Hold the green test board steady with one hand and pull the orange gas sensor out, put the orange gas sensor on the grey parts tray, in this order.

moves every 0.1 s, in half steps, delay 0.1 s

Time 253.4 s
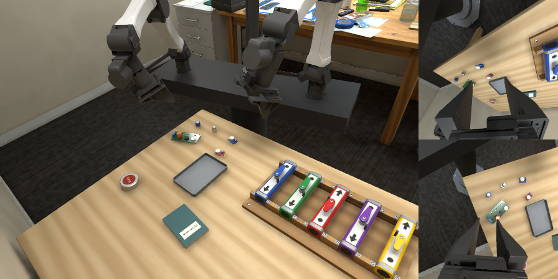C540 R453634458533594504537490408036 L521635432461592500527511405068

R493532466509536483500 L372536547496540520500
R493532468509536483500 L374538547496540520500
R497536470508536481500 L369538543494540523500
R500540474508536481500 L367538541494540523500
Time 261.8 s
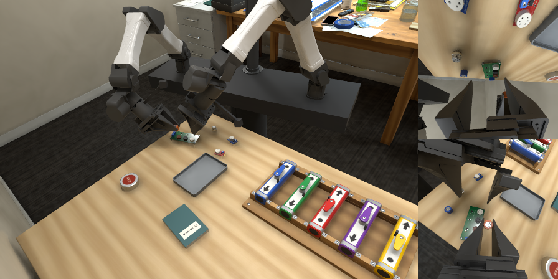C540 R460650436562576481480492402018 L474652442442578523462500407068

R573510419510506505500 L575450512
R571520420510506505500 L547472510
R570526424510506505500
R559532437508506503500 L510494503
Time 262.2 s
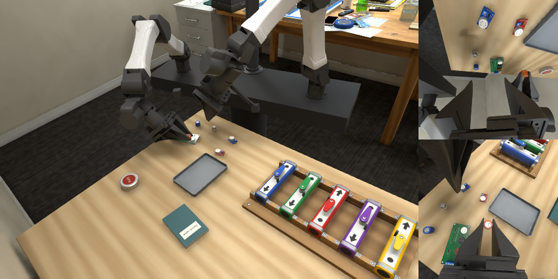C540 R472650422560578483477496403018 L487642444443578524462500407068

R548532454508504503500
R534526471
R520520480504502502500
R511514491
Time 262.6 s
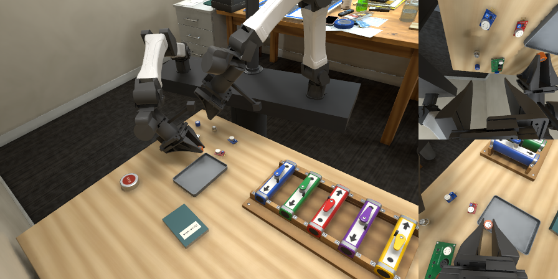C540 R480655413558580484474500403018 L487642444443579524462500407068

hold
hold
R502506498
hold
